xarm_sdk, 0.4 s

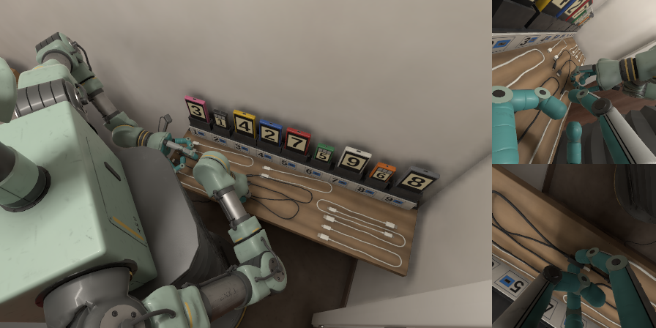R 356 58 827, 32 -7 -94, -58 77 -26, 17, tips 0 27 100, 11 5 145, -10 5 143. L 260 233 893, 71 -69 -16, 5 -18 98, 10, tips 0 -1 147, 16 -9 109, -17 -10 108. Base. Camera 236 -283 1705, 17 45 -88, 89 -44 -5
right.set_servo_cartesian([356.2, 57.8, 827.1, -164.8, 11.8, -140.0])
right.set_gripper_position(103)
right.move_thumb(0.0, 27.1, 99.7)
right.move_index(10.8, 4.8, 144.6)
right.move_middle(-9.7, 5.2, 143.2)
left.set_servo_cartesian([259.5, 232.7, 893.4, 99.1, -5.3, 44.9])
left.set_gripper_position(58)
left.move_thumb(0.0, -0.5, 146.6)
left.move_index(16.4, -9.4, 108.5)
left.move_middle(-16.6, -9.6, 108.1)
base.move(0.0, 0.0, 0.0)

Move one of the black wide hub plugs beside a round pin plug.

right.set_servo_cartesian([353.7, 59.5, 819.8, -164.8, 10.7, -139.8])
right.set_gripper_position(16)
right.move_thumb(0.0, 27.7, 100.1)
right.move_index(6.1, 3.7, 142.7)
right.move_middle(-5.3, 5.2, 141.5)
left.set_gripper_position(57)
left.move_thumb(0.0, -0.2, 146.3)
left.move_index(16.5, -9.8, 108.9)
left.move_middle(-16.9, -10.0, 108.4)
base.move(-0.3, -0.1, 0.0)
